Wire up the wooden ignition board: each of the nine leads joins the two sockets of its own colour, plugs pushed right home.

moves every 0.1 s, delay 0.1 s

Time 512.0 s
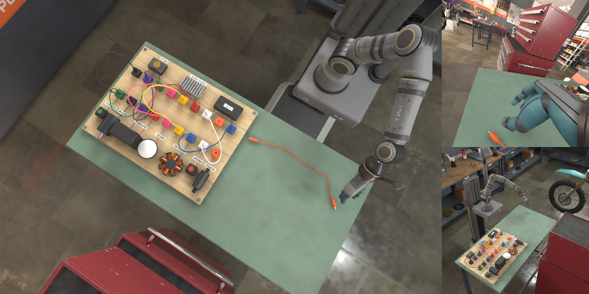C576 R609757263515591463408500461016t512519604i513559606m506537562e639687366

R499525500
R499516500
R499510501
hold
hold
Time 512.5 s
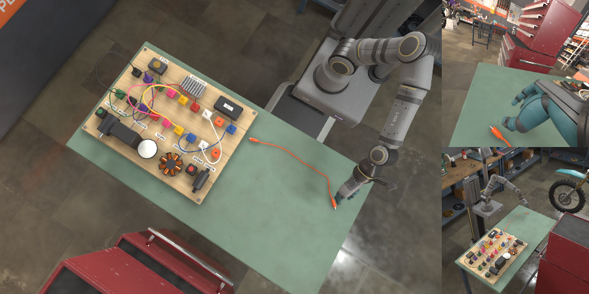C576 R609765263515591463408500461016t512519604i513559606m506537562e642690362

R499500500
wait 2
R499506501497502498500
R499514502493504497500
R500524502488506495500
R501530503484507494500
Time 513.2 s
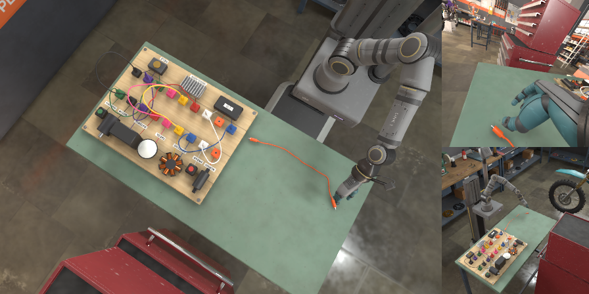C576 R609768263516590459407500463016t512519604i513559606m506537562e643691362

R501534504482508493500
R500535504481509493500
R500535504482509494500
R500535503484508495500
R499533503488505497500
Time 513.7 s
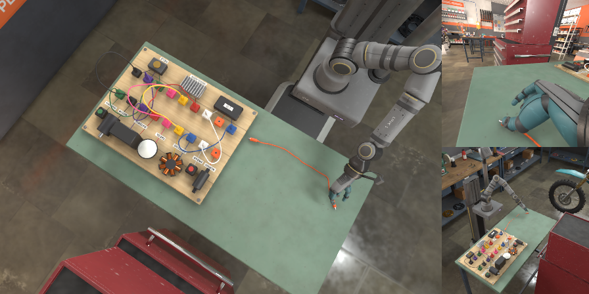C576 R610781264517576437403500474016t512519604i513559606m506537562e656701359

R498529502
R498523501
R498518500
R499511500
hold
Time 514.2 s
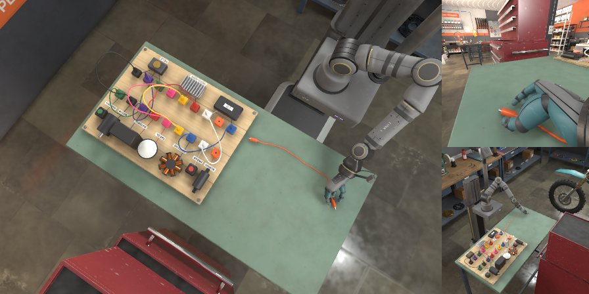C576 R610791264516570430403500477016t512519604i513559606m506537562e664714356

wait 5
R500499500
hold
hold
hold
R499503500
R499506500t500502500i500496499
R499506500t500504501i500494500
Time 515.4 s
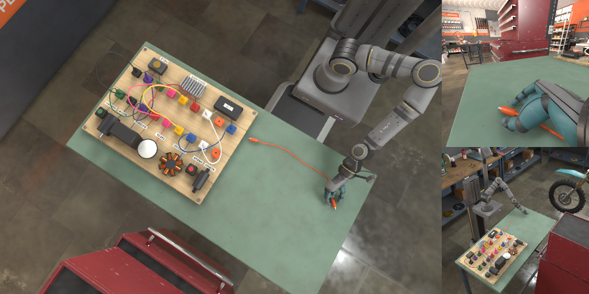C576 R610792264516570430403500477016t512519604i513559606m506537562e665715355

Rt500504500
Rt499505500i500495500
Rt499506500i500494500
Ri500493500
Rt499505500i500492500
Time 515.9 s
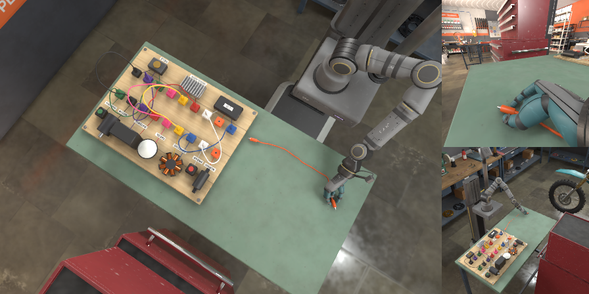C576 R610793264516570430403500478009t514524605i513554606m506537562e665716355

Rt499506500i501491499
Rt499506499i501490498
Rt499504499
Rt500511496i502484495m500500498
Rt501519492i504477490m500500497
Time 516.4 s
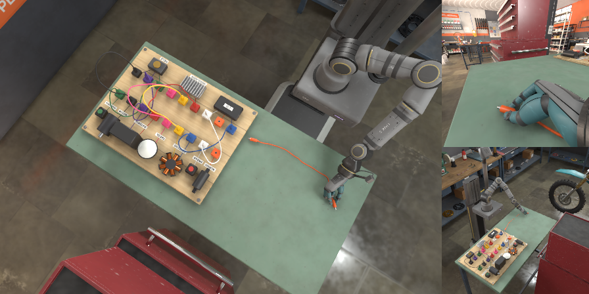C576 R610793264516569430403499477002t514528605i513549607m506537562e665716355

Rt501521491i504476489
Rt502522491i505475489m500500497
hold
Rt501521492m500500497
hold
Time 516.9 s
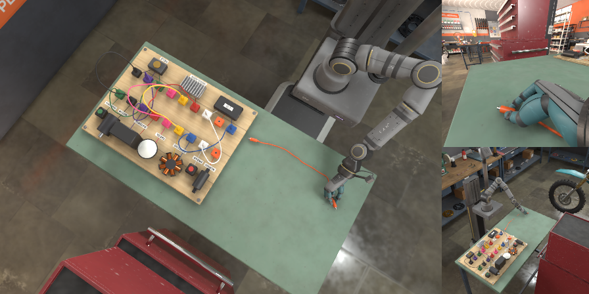C576 R610793264516569430403499478001t514529605i513548607m506537558e665716355

hold
R500498500m500500498
R500493500
R499483501
R498472501501500500500t502519493i504479491m500501498
R494460503505498501500t501513496i503485495
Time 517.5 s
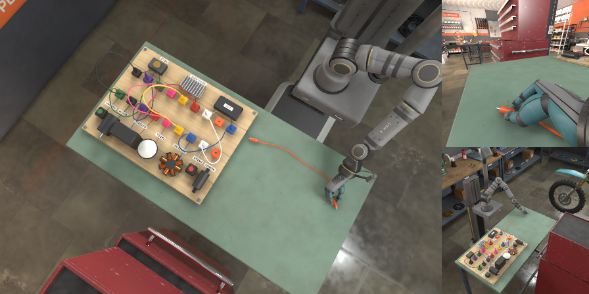C576 R610791264516570430403500477001t513529605i513547606m506537555e665714356

R491451505510495502500t500511497i502487496
R485442508515493504500t501512496
R481436511517491505500
R478433513518491506500i502488496
R477432515518491507500t502514495i502487495e437456534
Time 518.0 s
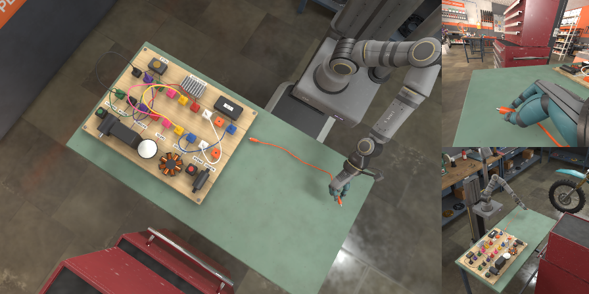C576 R607772267518579441404500471002t512527605i513547606m506538553e652695364

R476432515519491508500t502516495i502485495e438465532
R476431515519491508500t502518494i503482493e440474528
R475431515519491508500t503519493i504480492
R476432515518491509500t503521492i504478490
R476433515518491509500t504523491i502476489
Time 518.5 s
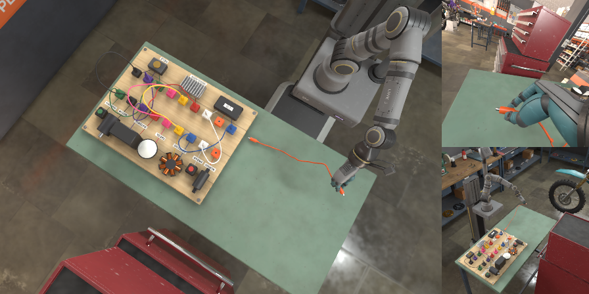C576 R599745273515593465409500459001t512528605i516547607m506538553e628681376

R477433515518491510500t504522491
R478432515518491510500
R480432514517490511500i504477489
R482431513517490511500
R486433508517490511500
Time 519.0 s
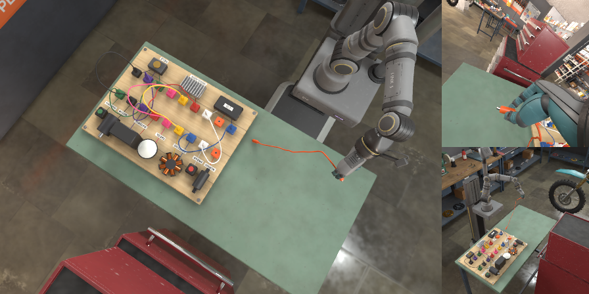C576 R589719280505599490414499448001t513529605i514547607m506538553e622680377

R500443495517491512500
R512462482517490512500
R510498480516490513500
R496530487516490513500
R479550500515490513500
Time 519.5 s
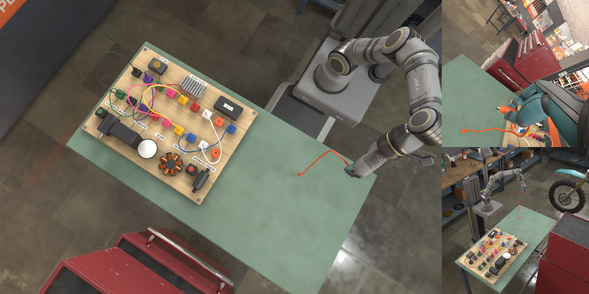C576 R589699279489599513422500437001t513529605i514547606m506538553e629687360

R469556511514490514500
R464557516514490514500t504520493i503479491e507494517
R461557520513490515500t504522491i504477489e506495515
R457553522513491515500i504477490
R453548525513491515500
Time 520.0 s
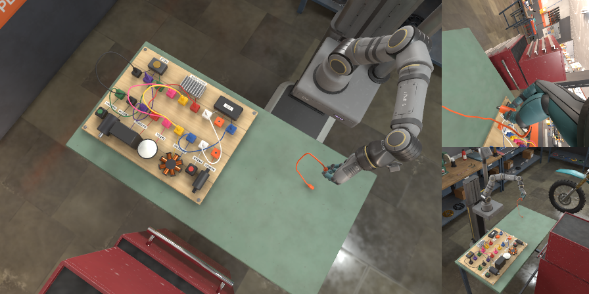C576 R578719282469590530431500428002t514528605i513547606m506538553e632686363

R449539529512491516500
R445531532512490516500
R443524534512490516500
R441519535511491515500
R440517535508493512500
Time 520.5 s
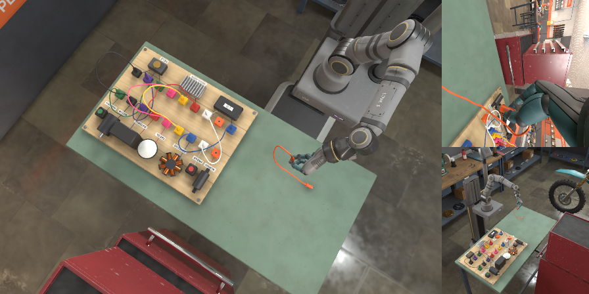C576 R557735294447575539441500419001t515529605i513547606m506538553e632685367

R439515536
R438514536t501519493i504480492
R437514535t500513496i503486495m500500499
R435515531t500511497i502487496
R434516525t500513496i502486495
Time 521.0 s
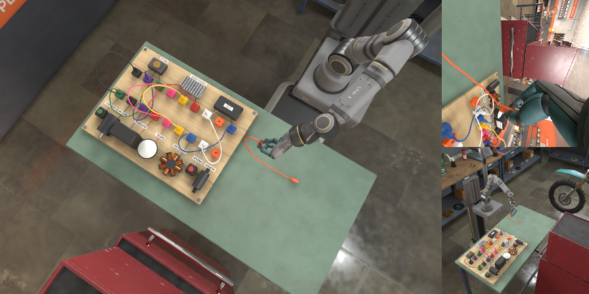C576 R533741309437566540446500416002t515528605i513548607m506538553e628684366

R433517512t501515495i502484494
R434521499t501518494i503482493
R440530488t502520493i504481492
R450542484t502521492i502478491
R466553486t504523491i502476489
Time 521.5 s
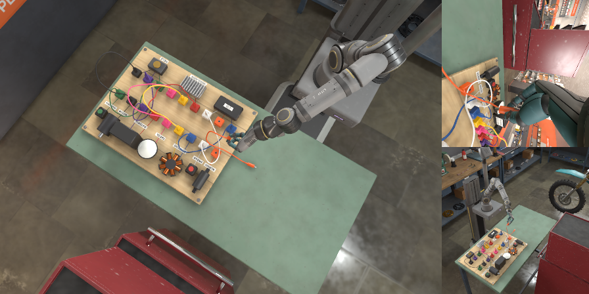C576 R508748314437566541446500416001t513529605i516547607m506538552e614688355

R481558491i505476490
R492554495t504522491
R498545498
R500532499t502516494i503483493
R500521500t501511497i502488496
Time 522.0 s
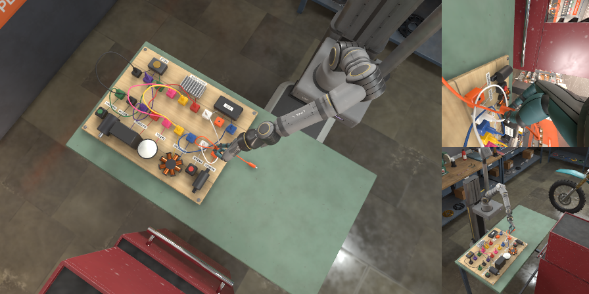C576 R499768311437566541446500416001t514529605i513547607m506538552e607701341

R500513500t500512496
R500508500
hold
hold
hold
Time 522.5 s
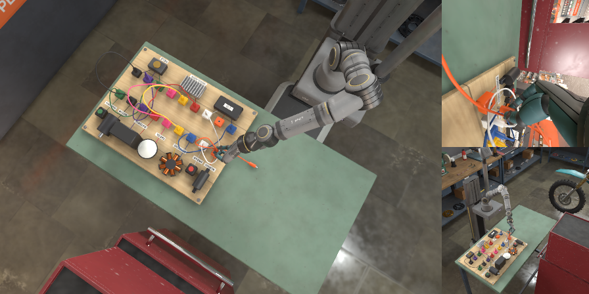C576 R499774310437566540446500416002t514528605i513548607m506538552e607705337

hold
hold
hold
hold
hold
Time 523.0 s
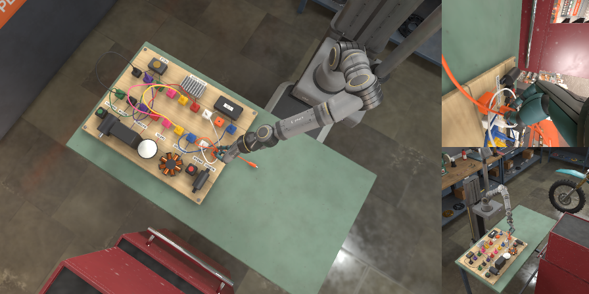C576 R499774310437566540446500416002t514528605i513548607m506538552e607705337

hold
hold
R499503501497500500500
R498506501494500501500
R499508501494500501500
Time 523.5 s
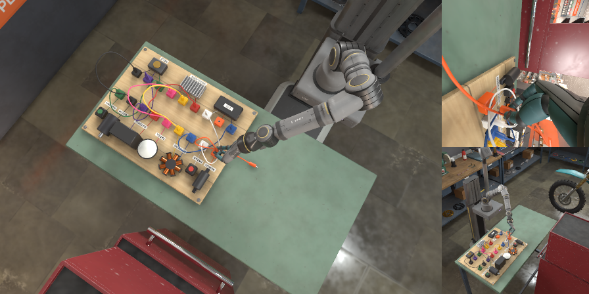C576 R499775310437567540446499416002t514528605i513548607m506538552e607705337

R499508501
R500507500498500500500
R499507501
R499506501
R500505501500499500500
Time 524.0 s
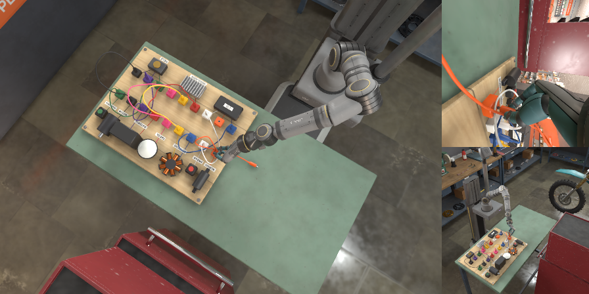C576 R499778311436568536446494416002t514528605i513548607m506538552e608708335

R500504502500492500500
R501505503500485500500i503484494
R500506504500479500500t501514495i503482493
R500506505500476500500t501516494i503480492
R500506505500474499500t502519493i504479491
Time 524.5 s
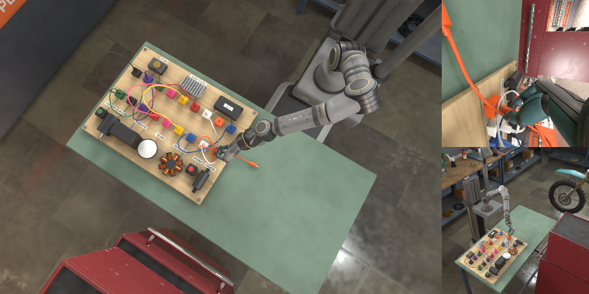C576 R499779311432568528456494410002t513528605i514548607m506538552e607707336

R500505505500474499500t502520493i503477490
R500505505500475499500t503522491i504475488
R500505504500478499500
R500505502501491499500
R500505501501506499500i505475489
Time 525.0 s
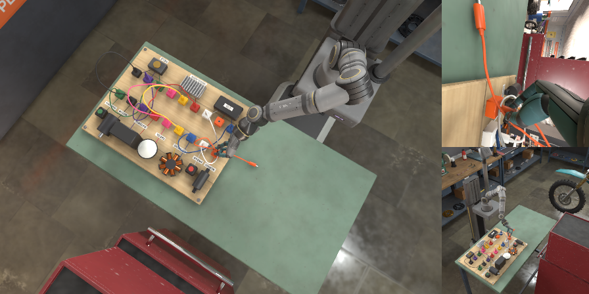C576 R499780311427568504488493401001t512529604i513548606m506538552e599703341

R500505498501518499500
R499506498501523500500
R499506498501525500500
R499505499501526500500
R499505499501526499500
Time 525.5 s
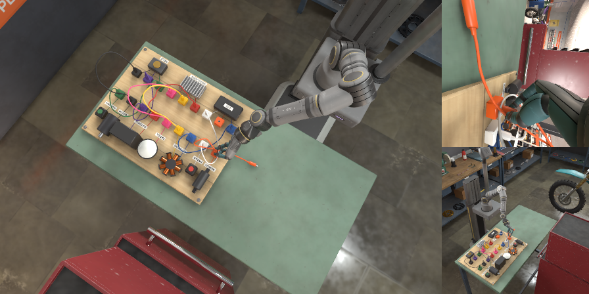C576 R499780311428568517472494404001t511530604i513548607m506538552e603705339

R499505499500524499500
R499505500500511499500
R500506502500497499500
R500505503501491500500
hold
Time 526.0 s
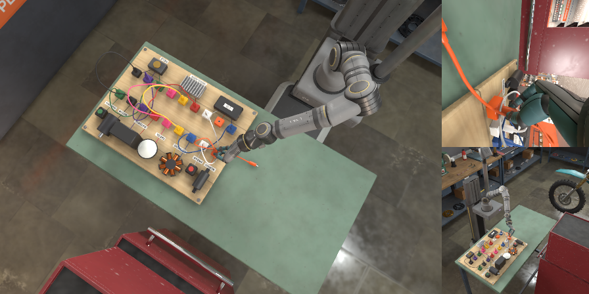C576 R500780311434568532451493413001t511530604i513549607m506538552e607709335

hold
R499505502
hold
hold
R499505503499496498500t505528487i507466482m500500501
R499505504498492498500t506530485i508464479
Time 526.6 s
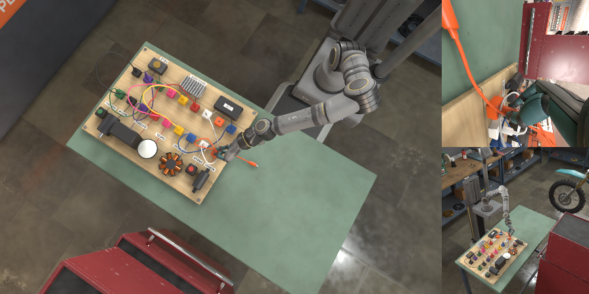C576 R500780311432568528457493410000t511530604i513549607m506538552e607708335

R499505505496489498500
R499505505496487499500t506530485i508463479e487495506
R499505505497484499500e484496507
R498506505499480499500t506531484
R498506505500477499500
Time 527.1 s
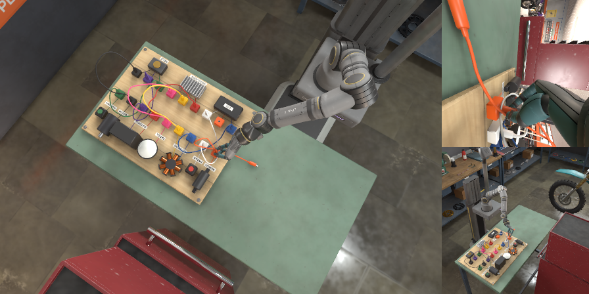C576 R500780311429569515469489405000t511531604i513549607m506538553e603705338

R498506505501477499500
R499506503501490499500
R499506501501504499500
R499506499501517499500
R499506499501523499500
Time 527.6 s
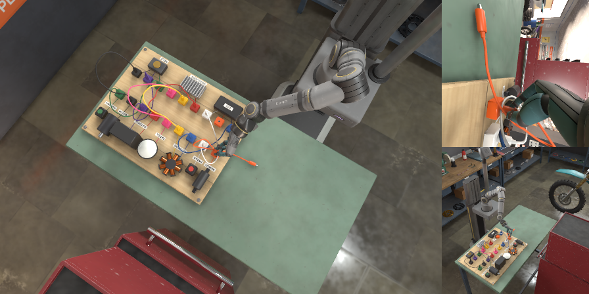C576 R499780311428569500489489401000t510531604i513549607m506538553e597703342

R499506499501525499500
R499506500501525499500
R499505500501519499500
R499505501
hold
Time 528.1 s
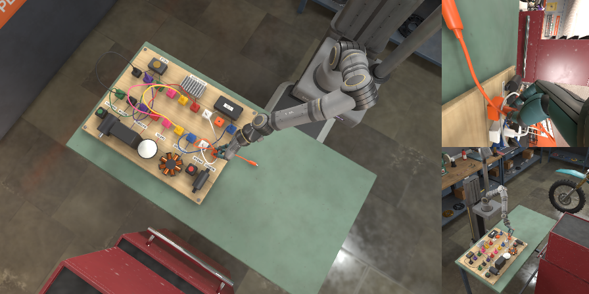C576 R500781311431570521460489409000t509531604i513549607m506538553e605706337

hold
hold
R500505504500493502500
R501505505500485504500
R500506506500478504500e488501502
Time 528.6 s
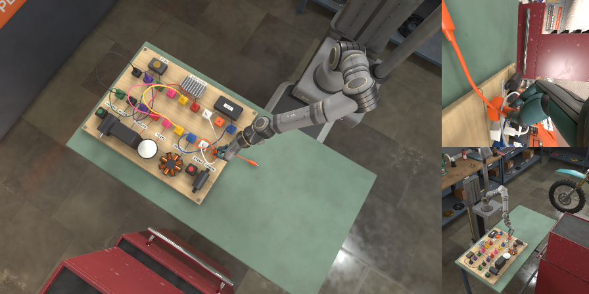C576 R500781311432569523458488410000t509531604i513549607m506538553e606707336

R499506506500475502500
R499505506501474501500
R499505506501477500500
R499505504501490499500
R499505502501505499500
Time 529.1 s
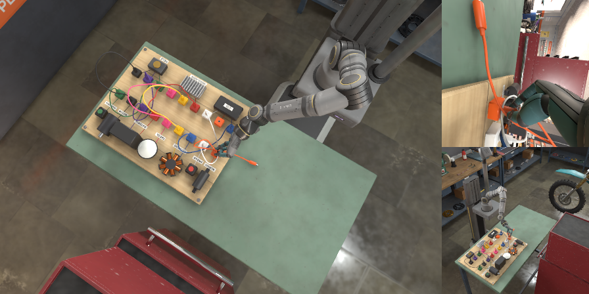C576 R500781311425566500488487402000t510531604i513549607m506538553e600706338

R499505500501517499500
R499505499501523499500
R499505499501526499500
R499505499501525499500
R499505500501519499500
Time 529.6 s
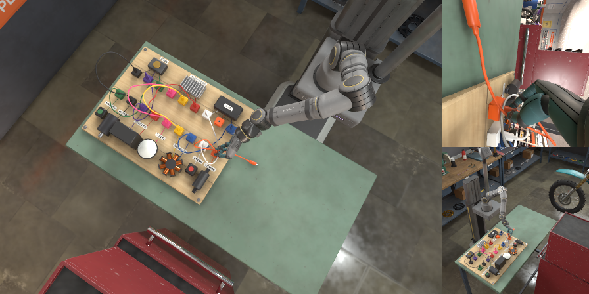C576 R500781311426567512472487405000t510531604i513549607m506538553e604707337

hold
hold
hold
hold
R499504503502497499500
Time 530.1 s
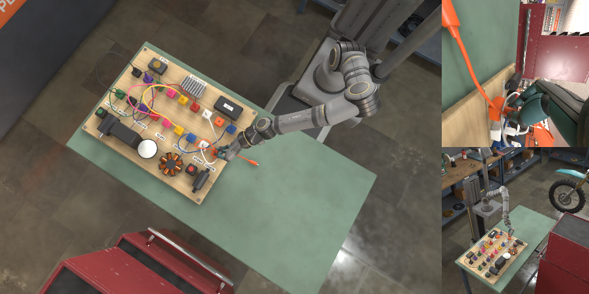C576 R500781311429567524457487410000t509531604i513549607m506538553e608710334

R499504503503493498500
R499504503505489498500
R499504503505487497500
R498505504505484498500
R498505504503480498500
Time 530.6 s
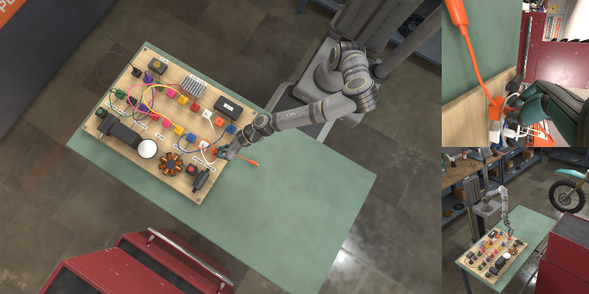C576 R500781311428567519466490407000t510531604i513549607m506538553e605707336

R498505505502476499500
R498505505501477499500e477497510
R498506503501490499500
R499506501501505499500
R499506499501517499500
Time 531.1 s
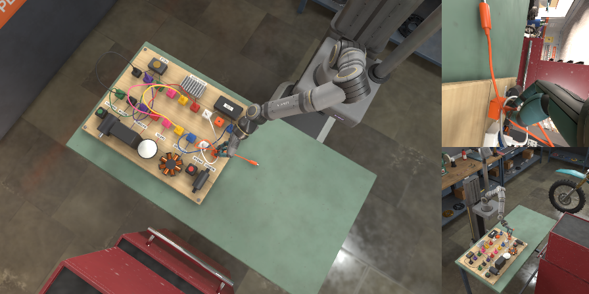C576 R500781311426567501491492401000t511531604i513549607m506538553e597703341

R498506498501523499500
R498506498501525499500
R498506498501524499500
R498506500501518499500
hold
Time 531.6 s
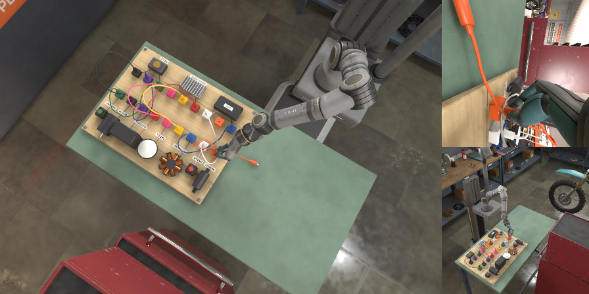C576 R500781311429567521466492406000t509531604i513549607m506538553e604706337

hold
hold
hold
R499503502
R499502501
R499501501t507523490i505472487m500500502
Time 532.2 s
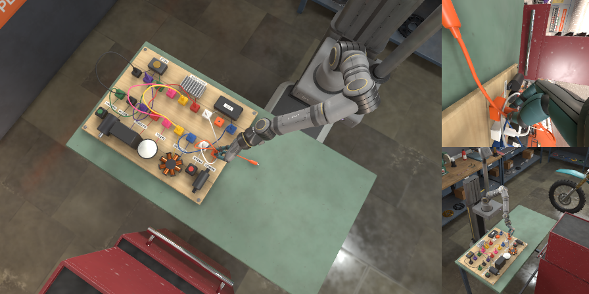C576 R500781311431568526458492410000t508530604i513548607m506538553e606708335

R499500501t505512497i502486495m500499506
R499500501t504497500i499504499
R499500501500501500500t504491500i499513499m500500505
R499500501500501500500t504490500i500511498m499500505
Rt503491500i500508498m500499503
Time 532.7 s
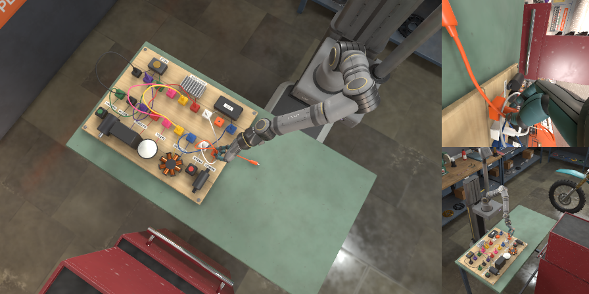C576 R500781311432568527457493410005t511527604i513552606m506537559e606707336

R500500500t502493500i500501500m500500502
R500499500t502494499i500501500
R504496499t501495500i500500501
R507492498
R511488496t499500500
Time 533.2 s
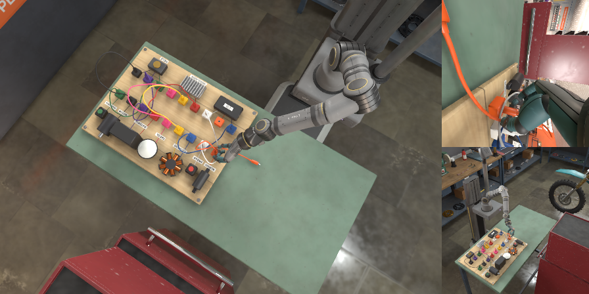C576 R500781311432568528457493410019t514516604i513560605m506537563e607707336

R515484494t499503501
R518481493
R519479493t499503500
R515483494
R509489496
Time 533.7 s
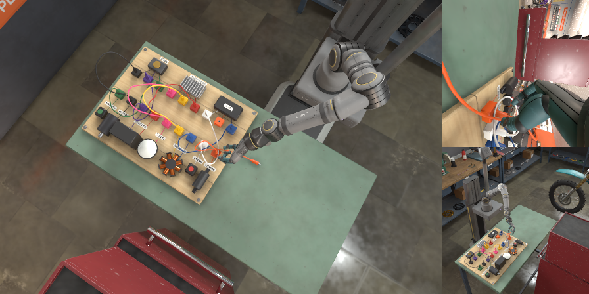C576 R506775308432568528457493410018t513518605i513560606m506537563e612703338

R504495498
hold
hold
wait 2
R501496500
R503491499
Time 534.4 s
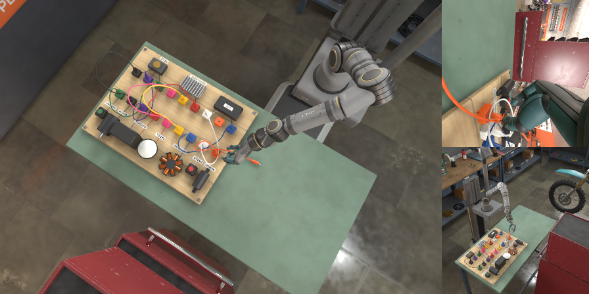C576 R508772307432568528457493410017t513519604i513560606m506537563e615701340

R507482498
R510476496500500499500
R511473496498500494500
R511474497496499488500
R509477498493498482500
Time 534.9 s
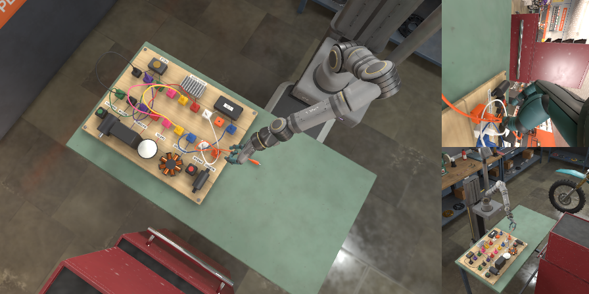C576 R511766306433569527457493410017t513519604i513560606m506537563e616696344

R508478499492498479500
R508478498491498478500
R509477498491497478500
R512480498490497477500
R513484498490496476500
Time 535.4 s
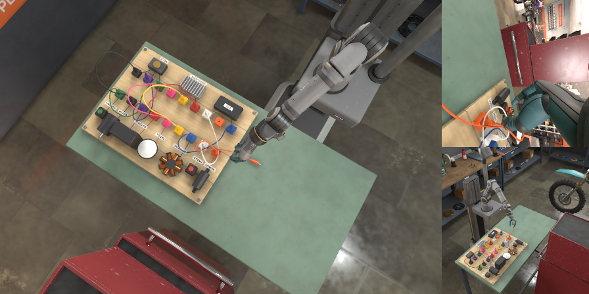C576 R515759305453586519456496410017t513519604i513560606m506537563e602685366

R515489498490496475500
R515494498491496475500
R515497498491497475500
R515500499491497475500
R514504499491497475500
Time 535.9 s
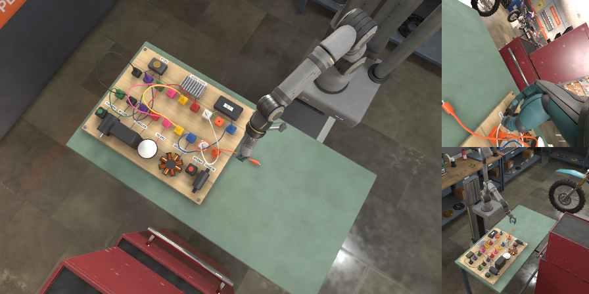C576 R522755304483598505459497409017t513519604i513560606m506537563e595684374

R513506500491497475500
R512509500491497475500
R511511500492497476500
R511513500492497476500
R510515500492497476500e476515496
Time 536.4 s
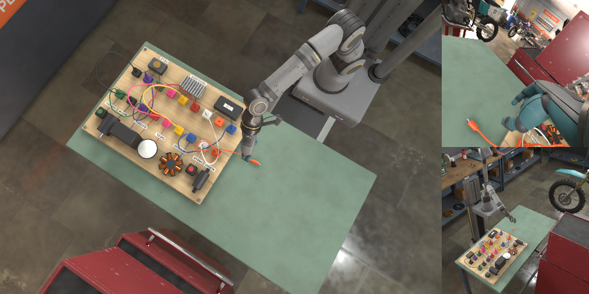C576 R529757304516598492462499407017t513519604i513560606m506537563e588687376

R508516500492497475500
R507517500492496475500
R507517500492496475500
R507517500492497476500
R506516500493497478500
